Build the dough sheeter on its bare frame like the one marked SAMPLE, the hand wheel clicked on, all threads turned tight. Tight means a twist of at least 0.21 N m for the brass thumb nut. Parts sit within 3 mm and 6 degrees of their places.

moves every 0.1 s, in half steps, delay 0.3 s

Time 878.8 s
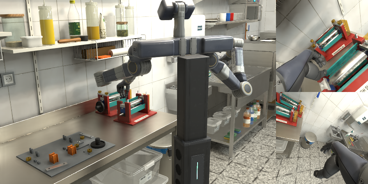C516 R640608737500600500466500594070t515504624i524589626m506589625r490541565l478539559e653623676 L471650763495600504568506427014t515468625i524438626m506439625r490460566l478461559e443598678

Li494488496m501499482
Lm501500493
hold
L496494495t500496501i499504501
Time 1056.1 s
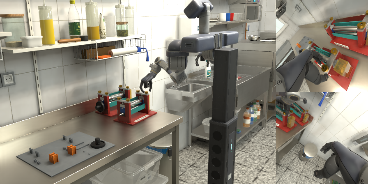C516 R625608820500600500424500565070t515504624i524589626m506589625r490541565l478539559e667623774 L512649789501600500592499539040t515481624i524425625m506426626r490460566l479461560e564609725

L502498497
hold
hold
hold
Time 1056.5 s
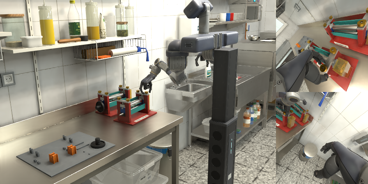C516 R625608820500600500424500565070t515504624i524589626m506589625r490541565l478539559e667623774 L512651789501600500592499539040t515481624i524426625m506426626r490460566l479461560e563610725

L499498495
hold
hold
hold
L504500498499500502500
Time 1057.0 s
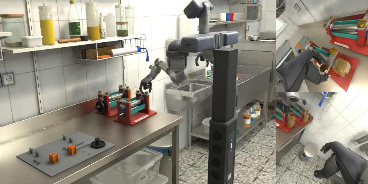C516 R625608820500600500424500565070t515504624i524589626m506589625r490541565l478539559e667623774 L512650789501600500592499539040t515481624i524426625m506426626r490460566l479461560e563610725

L504500500
L503498499
hold
hold
hold
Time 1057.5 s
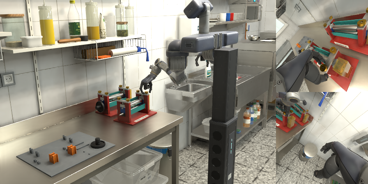C516 R625608820500600500424500565070t515504624i524589626m506589625r490541565l478539559e667623774 L512651789500600500592500539040t515481624i524426625m506426626r490460566l479461560e563610725

Lt500495500i500505500m500505500
hold
Li500505500m500506500
Lt500496500i500505500m500506500
Lt500496500i500505500m500506500
Lt500496500i500506500m500506500
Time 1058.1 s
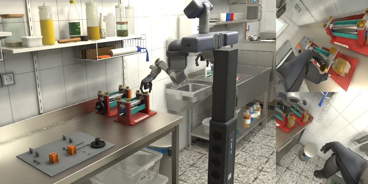C516 R625608820500600500424500565070t515504624i524589626m506589625r490541565l478539559e667623774 L512650789500600500592500539033t515478624i524429625m506429626r490460566l479461560e563610725

Lt500495500i500506500m500503500
Lt500495500i500506500m500500499
Lt500492498i499504499m500505498
Lt502478492i498510496m500512495r500500497l500500498
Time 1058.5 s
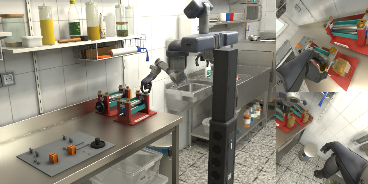C516 R625608820500600500424500565070t515504624i524589626m506589625r490541565l478539559e667623774 L512650789500600500592500539023t515474625i524435626m506435626r490460566l479461560e563610725

Lt503472489i497513494m500515493l501500497
Lt503474490i498514495m499514494
Lt502473490i498515495m499515494r500500497l501499497
L502498497500502500500
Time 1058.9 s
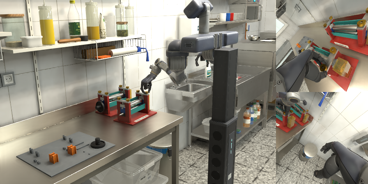C516 R625608820500600500424500565070t515504624i524589626m506589625r490541565l478539559e667623774 L512651789500600500592500539019t515471624i524437626m506436625r490460565l479461559e563610725

Lr500500497l500500498
L502498497502504501500r500500497l500500498
L502498497502504501500
L501498498500506500500r499499497l500499498
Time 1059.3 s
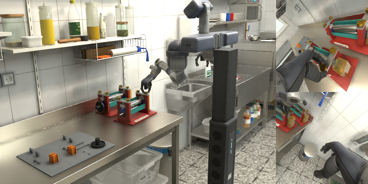C516 R625608820500600500424500565070t515504624i524589626m506589625r490541565l478539559e667623774 L512651789500600499592500538018t516471624i525437625m506437625r491460561l479460555e563610725

L499498497500508500500t502470488i497517494m499517493l500499498
L499498497500510500500t503466485i496518493m499518492
L501498498500514500500t504463483i496520492m499519491r500499499l500499498
L501498498500518500500
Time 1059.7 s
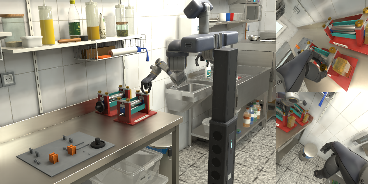C516 R625608820500600500424500565070t515504624i524589626m506589625r490541565l478539559e667623774 L512651789500600500594500535018t516471624i525437625m506437625r490459558l479459553e564611724

L502498497500524500500r500499499e515516486
L502498497502530501500t503463483i497521492r500499499
L501498498502532501500
L501498498500536500500
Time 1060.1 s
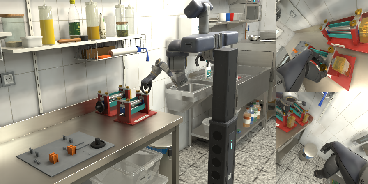C516 R625608820500600500424500565070t515504624i524589626m506589625r490541565l478539559e667623774 L512651789500600499597500524017t516470624i524437625m503439625r490458557l478458551e565614723

L501498498501538498500
L499498497501540498500t499465483i496521491
L499498497500540500500
L499498497500538500500t496466484
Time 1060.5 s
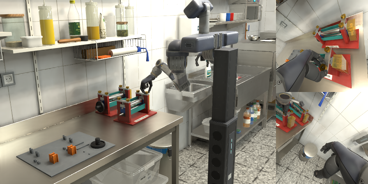C516 R625608820500600500424500565070t515504624i524589626m506589625r490541565l478539559e667623774 L512651789500600500600500499015t519469624i524437626m502440625r490458556l478458551e568619718

L501496498500538500500
L501496498500538500500t493466484i498523491
L501496498502530501500
hold
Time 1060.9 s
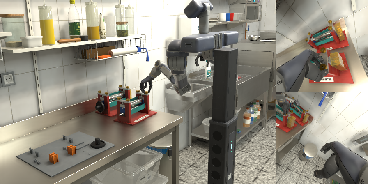C516 R625608820500600500424500565070t515504624i524589626m506589625r490541565l478539559e667623774 L512651789500600499595500470014t521468624i522436626m502441625r490458556l478458551e568625713

Lt491466483m503515492e505496503
hold
hold
Lt490466483i495521491
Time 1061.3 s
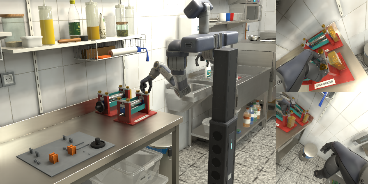C516 R625608820500600500424500565070t515504624i524589626m506589625r490541565l478539559e667623774 L512651788499600500589501455014t521468624i525437626m502441625r490458556l478458551e568628710

L502498501501512498500
L502498501501528498500
L502498501500530500500t489466483i497522491
hold
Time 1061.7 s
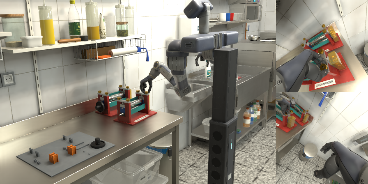C516 R625608820500600500424500565070t515504624i524589626m506589625r490541565l478539559e666623774 L512651788499600500589500454015t520469624i524437626m504441625r490458556l478458551e569627710

hold
hold
L501500498500500500500
hold
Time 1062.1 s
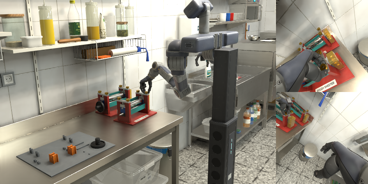C516 R625608820500600500424500565070t515504624i524589626m506589625r490541565l478539559e666623774 L512651788499600500581500442015t520469624i524437626m504441625r490458556l478458551e568629709

hold
hold
Lt496479492i497514495m501510495
Lt498496499i500502499m500502499
Lt500501500i500499500m500499500
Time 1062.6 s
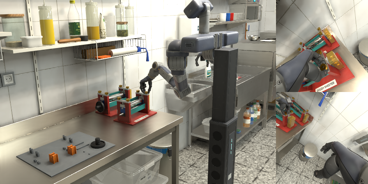C516 R625608820500600500424500565070t515504624i524589626m506589625r490541565l478539559e666623774 L512651788499600500582501442015t519469624i525437626m504441625r490458556l478458551e568629708

Lt499502500i500498500m500497500
Lt499503500i500497500m500496500
Lt498505500i500494500m500492500r500501501l500501501
Lt497511500i499491500m501486500r500503503
Lt497508500m501485500r500502506l500501504
Lt497505500i499496500m503493500l500501504
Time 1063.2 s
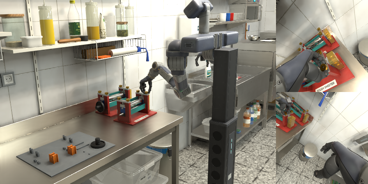C516 R625608820500600500424500565070t515504624i524589626m506589625r490541565l478539559e667623774 L512651788499600500581501442021t520472624i525434626m503438625r490458556l478458551e568629708

Lm502499500l501501506
L500488496t499500500r500500502l501501504
L499460497501502498500m501502500r500500502l501501504
L494436490r500500502l500500502
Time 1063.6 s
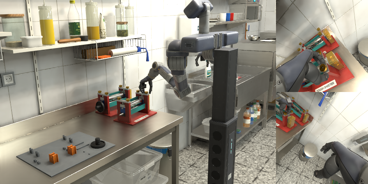C516 R625608820500600500424500565070t515504624i524589626m506589625r490541565l478539559e667623774 L512651789499600500581500442042t516481624i524425626m504423625r490460561l478460554e568629708

L482428467499502502500r500500502
L466436439r500500502l500500501
L453456417496500502500
L446478406495500501500e487512490
